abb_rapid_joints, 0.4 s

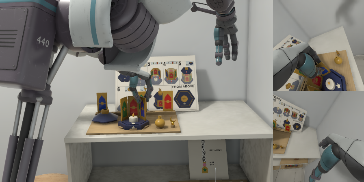R joints -9 135 24 124 72 -40 78, 664 -258 328, 0 0 -100, 100 0 0, 119, tips 21 -14 152, 30 130 154, 6 130 154. L joints 123 48 -123 108 53 -29 52, 736 130 127, 7 -6 -100, -83 55 -9, 14, tips 21 -41 153, 30 -75 154, 6 -75 154. Torso joints 485. Base. Camera -665 -644 513, 85 49 -21, 49 -87 -4
T_ROB_R: MoveAbsJ [-9.1,134.6,23.7,123.8,71.9,-40.2,77.7], vmax, fine, tool0;
T_ROB_R: g_MoveTo 119.0;
T_ROB_R: Set_thumb [21.3,-13.6,151.9];
T_ROB_R: Set_index [29.9,129.7,153.6];
T_ROB_R: Set_middle [5.8,130.3,154.5];
T_ROB_L: MoveAbsJ [122.6,47.5,-123.1,108.3,52.6,-28.8,52.2], vmax, fine, tool0;
T_ROB_L: g_MoveTo 13.7;
T_ROB_L: Set_thumb [21.0,-40.9,152.8];
T_ROB_L: Set_index [29.6,-75.0,154.4];
T_ROB_L: Set_middle [6.2,-75.0,154.0];
Set_torso [485.0];
Set_base [0.0,0.0,0.0];

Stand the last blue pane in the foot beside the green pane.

T_ROB_R: MoveAbsJ [-9.4,134.6,23.6,123.8,71.5,-40.1,77.9], vmax, fine, tool0;
T_ROB_R: Set_thumb [21.2,-13.5,151.9];
T_ROB_R: Set_index [30.0,129.5,153.6];
T_ROB_R: Set_middle [5.7,130.2,154.5];
T_ROB_L: MoveAbsJ [125.4,47.9,-124.0,109.4,54.9,-29.9,52.1], vmax, fine, tool0;
T_ROB_L: g_MoveTo 19.7;
T_ROB_L: Set_thumb [20.9,-37.6,152.8];
T_ROB_L: Set_index [29.6,-78.2,154.4];
T_ROB_L: Set_middle [6.2,-78.2,154.0];
Set_torso [486.6];
Set_base [0.0,-0.1,0.0];
